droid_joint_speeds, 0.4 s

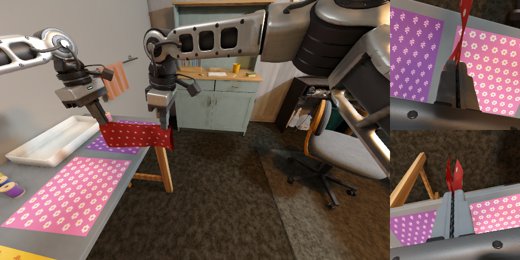R joints 117 6 -109 74 -58 77 -14, 473 36 193, 3 12 -99, -97 24 0, 2. L joints 109 40 -100 73 -71 94 -71, 525 239 192, -3 -11 -99, -97 24 0, 2. Torso joints 336. Base. Camera 126 -12 423, 79 -11 -60, -14 -99 0

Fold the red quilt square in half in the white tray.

[0.00, 0.00, 0.00, 0.00, 0.00, 0.00, 0.00, 0.99, 0.00, 0.01, 0.00, 0.01, 0.00, 0.00, 0.00, 0.99, 0.000, 0.000, 0.000, -0.186]
